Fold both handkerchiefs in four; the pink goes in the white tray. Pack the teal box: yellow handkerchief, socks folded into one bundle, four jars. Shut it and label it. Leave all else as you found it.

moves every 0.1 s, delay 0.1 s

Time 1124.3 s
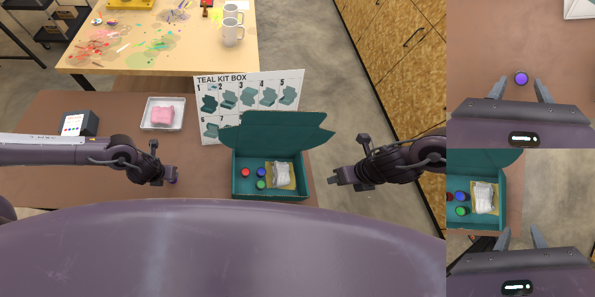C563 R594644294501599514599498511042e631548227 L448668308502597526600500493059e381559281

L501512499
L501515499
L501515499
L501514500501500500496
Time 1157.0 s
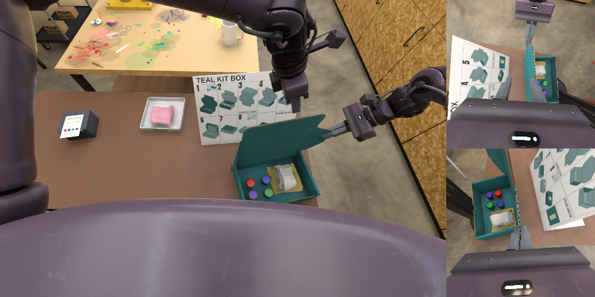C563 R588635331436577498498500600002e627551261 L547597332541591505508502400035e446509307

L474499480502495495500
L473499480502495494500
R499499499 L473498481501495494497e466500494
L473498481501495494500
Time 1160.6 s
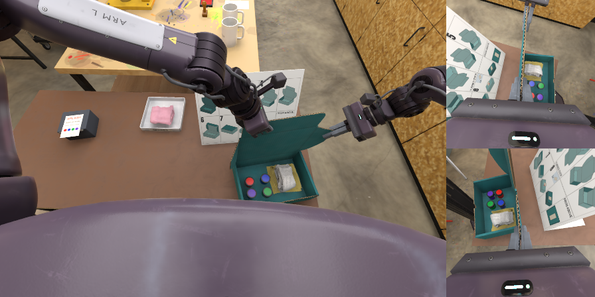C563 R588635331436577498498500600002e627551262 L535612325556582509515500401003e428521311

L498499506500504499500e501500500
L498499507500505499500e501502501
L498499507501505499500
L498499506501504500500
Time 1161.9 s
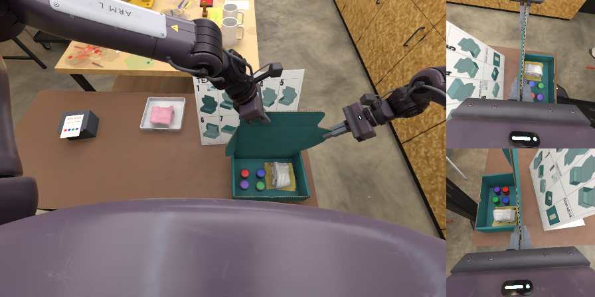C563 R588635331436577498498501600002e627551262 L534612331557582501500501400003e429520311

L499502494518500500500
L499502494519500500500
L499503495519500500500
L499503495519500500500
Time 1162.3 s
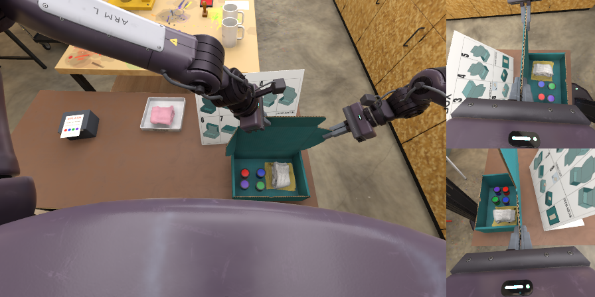C563 R588635332436576499498499600002e627551262 L534612329557579523500528404003e430518310

L499504496519500500500
L499504495519500500500
L499504495519500500500e519502503
L499505495518500500500e522502503
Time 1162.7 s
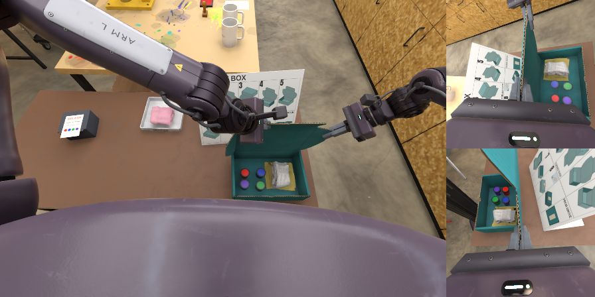C563 R588635332436576499498499600002e627551262 L534613327557569544500554416003e436517311

L499505496518500500500e522506504
L499505496518500500500
L499506496518500500500
L499506497517500500500
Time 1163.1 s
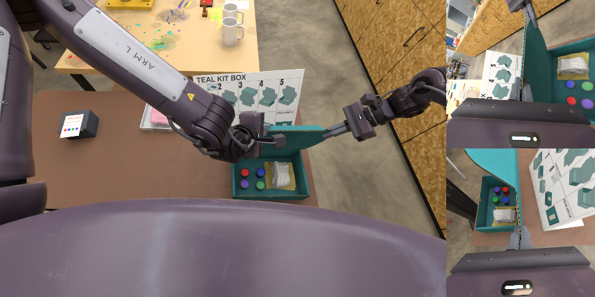C563 R588635332435576499498499600002e627551262 L534614326557554562500575434003e447520312

L499504498510500500500
hold
L499502499500500500500
hold
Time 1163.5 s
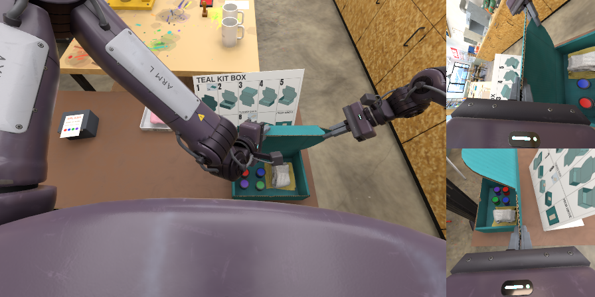C563 R588635332435576499498500600002e627551262 L534615325557546568500583444003e451521312

hold
hold
Le513492496
Le523484491
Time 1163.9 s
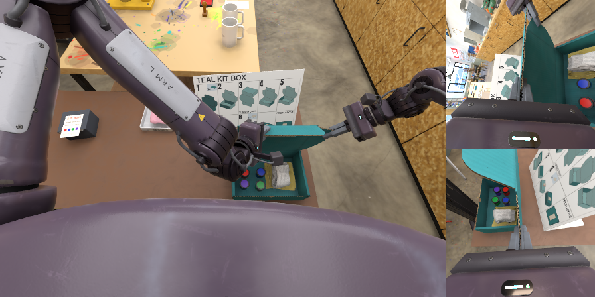C563 R588635332435576499498500600002e627551262 L534615325557546568500583444003e453520312

L499502499e526482488
Le527484487
L499503499506500500500
L498504498514500500500
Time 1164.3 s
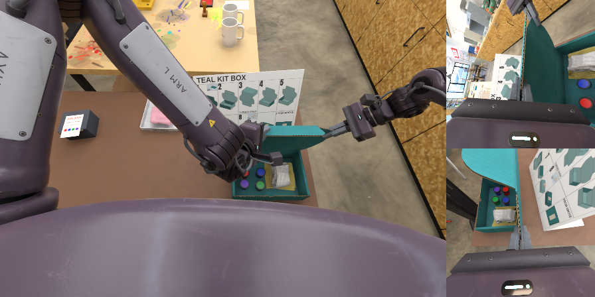C563 R588635332435576499498500600002e627551262 L534615325558543570500585447003e462515308

L498505498518500500500
L499506498518500500500
L499506497518500500500
L499506497518500500500
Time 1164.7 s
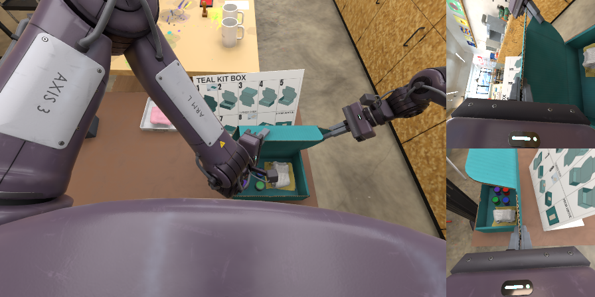C563 R588635332435576499498500600002e627551262 L534617324558522579500596473003e468530311

L499506498518500500500e516533500
L499506499517500500500e514533499
L499506499517500500500e512533498
L499506499518500500500e511533496
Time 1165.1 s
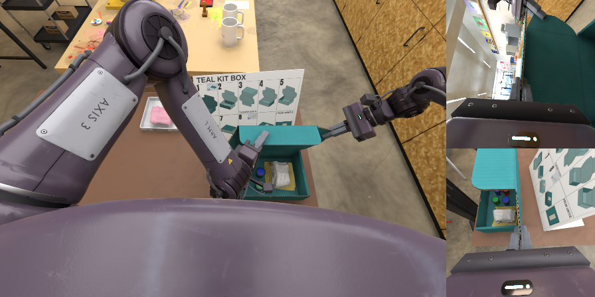C563 R588635332435576499498500600002e627551262 L534619324558500581500600500003e474544311

L499506499517500500500e510530495
L499505499514499500500e505526495
L499504499508499500500e503517497
Le500508499
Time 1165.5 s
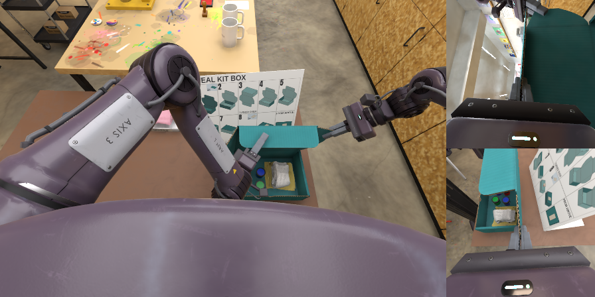C563 R588635332435576499498500600002e627551262 L534621324558482580500598521003e476555309

hold
hold
R499499496499508500500 L498500499493500500500e495495502
R499499493499515500500 L498498499486500500500
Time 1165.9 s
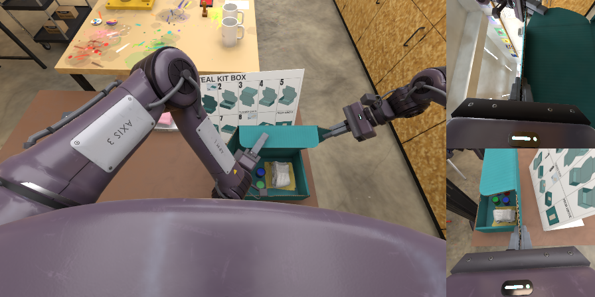C563 R588635331435576502503500600002e628551259 L534620324558485580500598518003e475554310

R498499491500518500500 L498497498483500500500e489483505
R498499491500518500500 L499496498482499500500
R497499492499518500500 L498496499482499500500
R497499492499519500500 L498496500483499500500
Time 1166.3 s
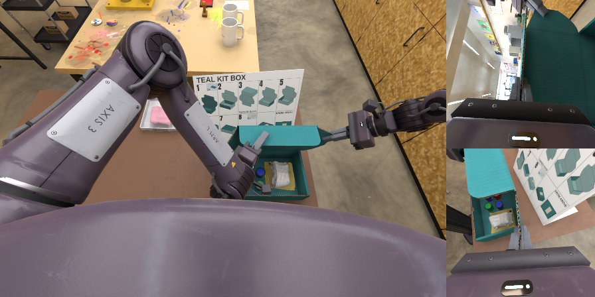C563 R587635328438576519530500596002e631550244 L534618324559507581500600491003e470544313

R496499493500519500500 L499496501483499500500
R496499493500518500500 L499496501483499500500
R495499493500518500500 L499496501483499500500e507454487
R495499493500518500500 L499496501483499500500e506450482
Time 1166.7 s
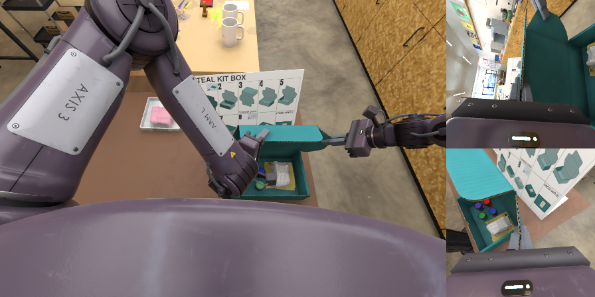C563 R586635326446577536555500583002e631547233 L534617325558528576500594466003e472526309

R494499494500518500500 L498496501483499500500e501453480
R494499494500518500500 L498496502483499500500e494460482
R494499494500518500500 L498496502483499500500e483469489
R494499495500518500500 L498497502484499500500e475481498
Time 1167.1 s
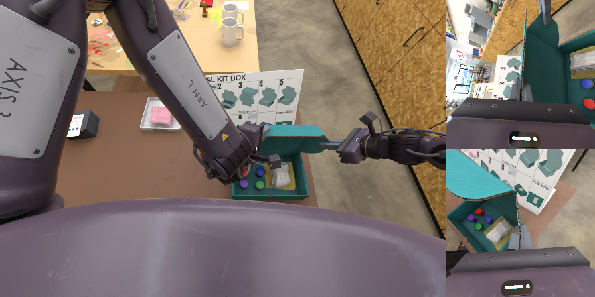C563 R583635323458577549576500565002e630545225 L534615326558547566500582443003e470506300

R493499496500518500500 L498498501490499500500
R493499496500518500500
R494499496500519501500
R494499496500518501500
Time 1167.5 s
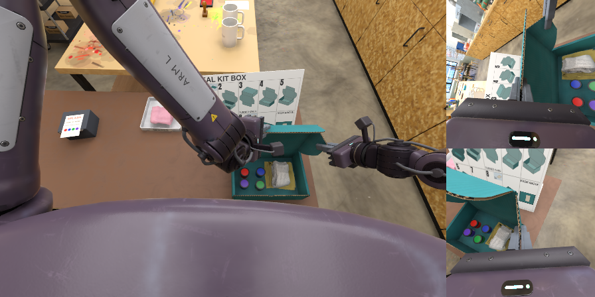C563 R581635321473577559591500542002e630544222 L534614326558552562500577436003e465504300

R493499497500518500500 L499500499
R493499497500519500500
R493499498500519500500
R493499499500518500500
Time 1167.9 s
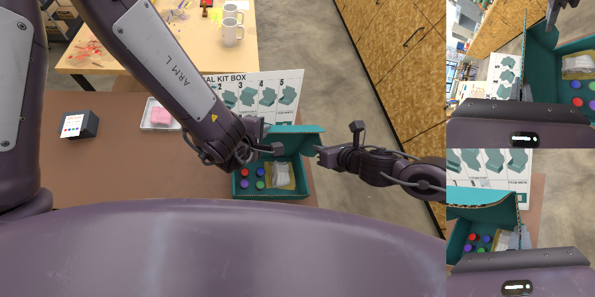C563 R578635321490576564599500515003e631546226 L534614326558552563500577436003e466504301

R493499499500518500500
R493499499500519500500
R493499500500519500500
R494499500500517500500
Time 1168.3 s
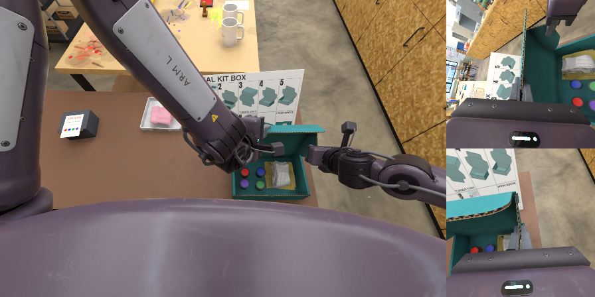C563 R575635320508577564599500487003e631550236 L534614326558552563500577436003e465504301

R496499500500511500500
R499499500
hold
hold
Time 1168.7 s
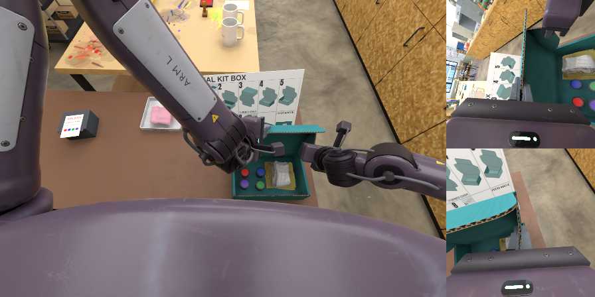C563 R574635320514577563598501478002e631552242 L534614326558552563500577436003e466504300

R504500499500493499500
R507500499500485499500
R508499498501482500500
R508499499501481500500e498491469
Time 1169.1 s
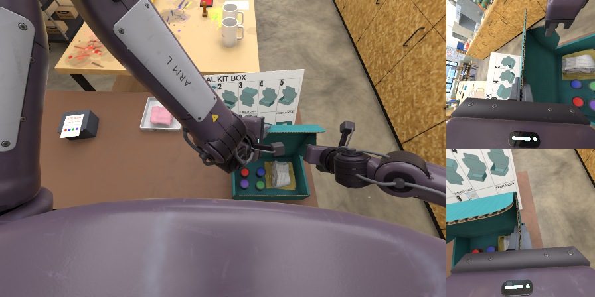C563 R576635320502577564600501497002e631548232 L535614326558552563500577436003e466504301

R508499500500481499500e498495475
R508499501500481499500
R507499501500481499500
R507499501500482500500
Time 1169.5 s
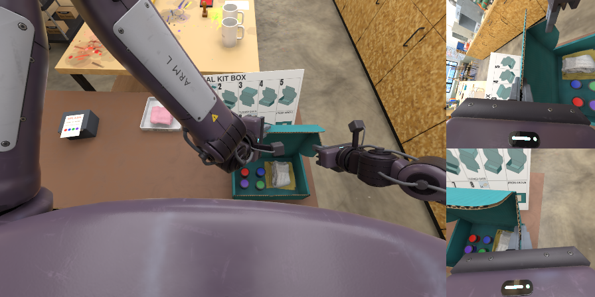C563 R579635321483577562596500526002e630546223 L534614326558552563500577436003e465504301

R507499502500481500500
R507499502500481499500
R506499502500482499500
R505499502500483500524 L498500499500500500523
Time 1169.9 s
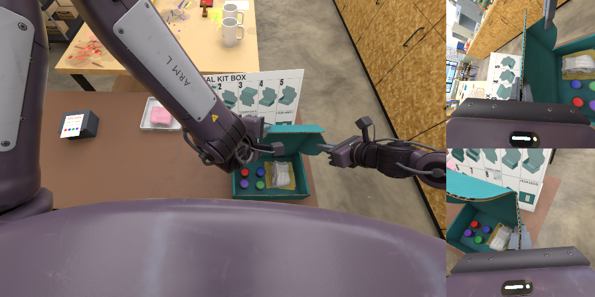C563 R582635322466577554585500553002e630545223 L534614326558552563500577436003e465504301

R503499501500488500500
R501499500500494500500
R500499500
hold
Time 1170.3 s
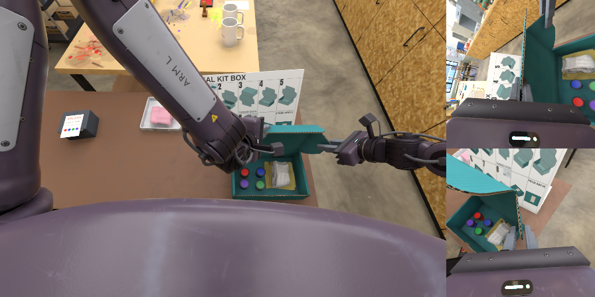C563 R583635323459577550578501563026e630546224 L534614326558553563500577436016e465504301

R499499499
hold
hold
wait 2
R503492494 L493494493e487501505
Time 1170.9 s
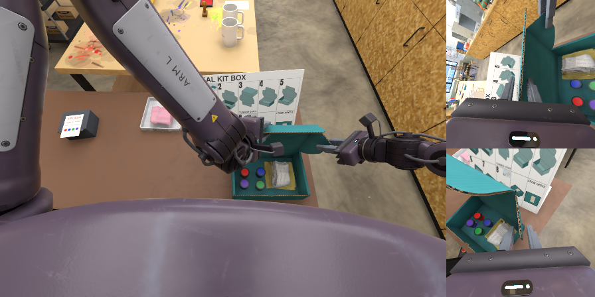C563 R584635323459577550578501563026e630545224 L534614326558553563500577436026e465504301

R506485490 L487489486e476501508
R507481488 L485487483e478498505
R507481488 L485486483
R508483488 L486487484
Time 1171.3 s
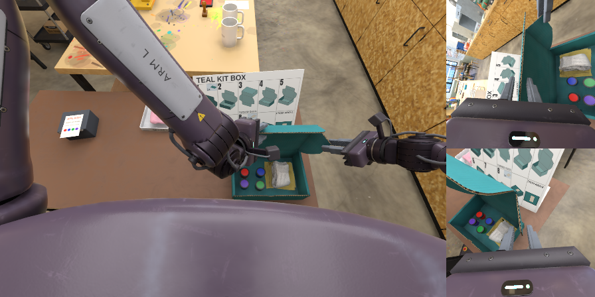C563 R587629319460577550578500563026e629543216 L529610321558552563500577436026e456503302

R508485489500499500500 L487488486499499500500
R506490494500497500500 L489492492495495497500
R503495499500496500500 L490497497490491494503
R502498501500496500500 L490500500487489493500
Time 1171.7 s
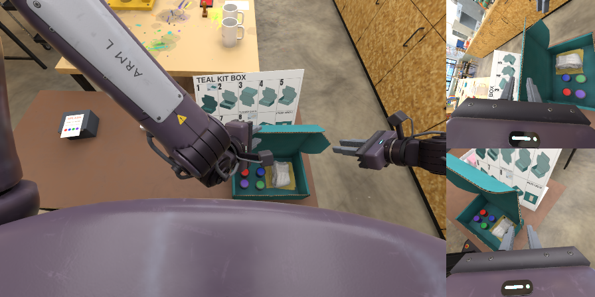C563 R590624316458576549576500565026e627542213 L524606317556554563506573432026e449503304

R502498501501496500503 L491499500487489493500
R502498500500496500500 L491499499488489494500
R502498500500495500504 L491499498488489494500
R502498500500495500500 L491499498487488493500
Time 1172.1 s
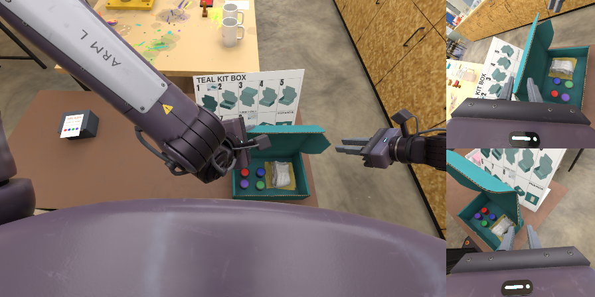C563 R591623317455576546572500569026e628542214 L521606316552561560524557421029e441505305

R502498501500496500505 L491499499487488493500
R502498501500496500500 L490499499488489493500
R502498501500496500500 L490499499488489493503
R502498500500496500500 L490499499487489493500e481501497
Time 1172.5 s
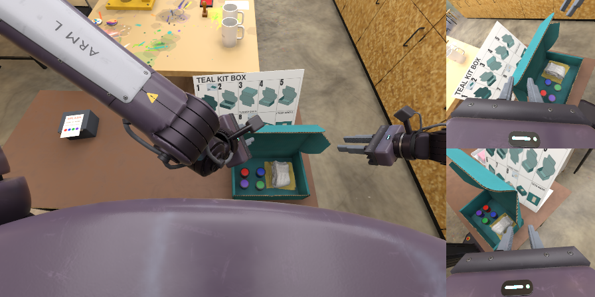C563 R593623317452576543567500574031e628543216 L517606316548567556544537418029e433507305

R502498500500495500500 L491499499487489493504
R502498500501495500500 L491498498487489493500
R502498501501496500503 L491499498487489493500
R502498500500496500500 L491499499487489493500
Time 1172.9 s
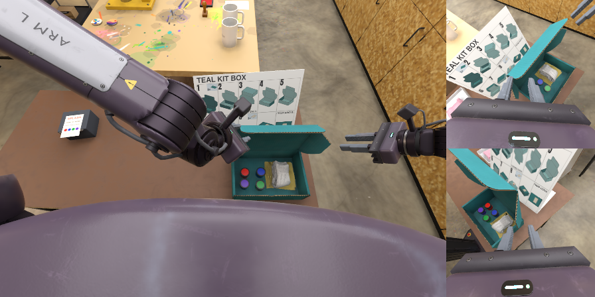C563 R594622318449576540562500579031e629543218 L513605316546573550561516422033e424508304

R502498500500496500504 L491499499488489494500
R502498501500496500500 L491499499488489494500
R503498501500496500503 L491499499487489493503
R502497500500495500500 L491498499487489493500
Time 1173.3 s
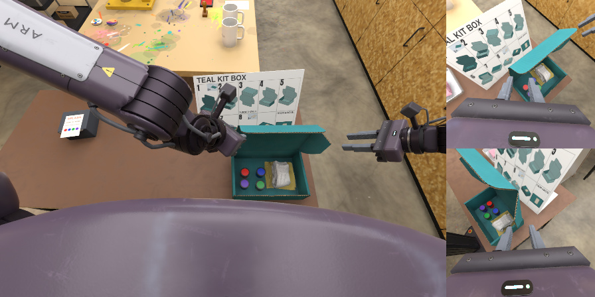C563 R596622319446576537557500582036e630543221 L510605316546577544574495432033e414511302

R502497500500495500500 L490498499488489493504
R502498501500496500500 L490499499488489493500
R502499501500496500503 L490500499487489493500
R502498500501495500500 L491499499487489493500e483507492
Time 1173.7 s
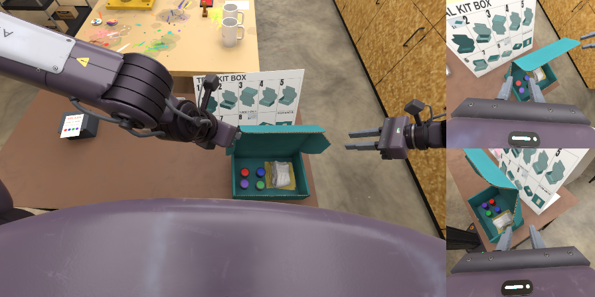C563 R597621319444576533551501586039e630544224 L506605316547580536582475449037e405516299

R502498500501496500500 L492499499488490494500
R501498500500498500500 L494499499493494496500
R500499499
L499499499500499500500
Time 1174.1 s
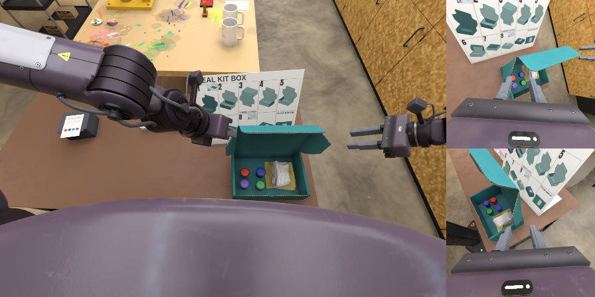C563 R598621320442575531547500588039e631544225 L504605316550581531585462463037e400518296

hold
hold
R500499499500498500500 L495499499495496497500
R501498500500496500500 L491499499489491494503
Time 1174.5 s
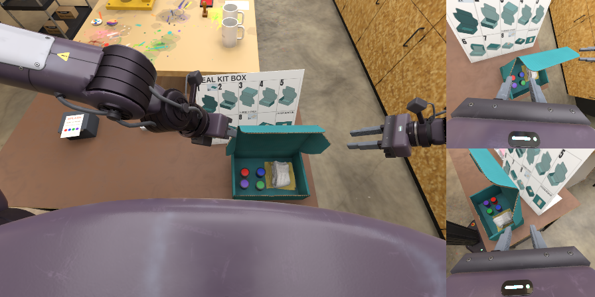C563 R598621320442575530547500588039e631544226 L503605316549582531585462465037e399518295

R501497501500495500500 L490499499487489493500
R501497501500496500503 L491499499487489493500
R502498501500496500500 L491499499487489493500
R503499501500495500504 L491499499487489494504
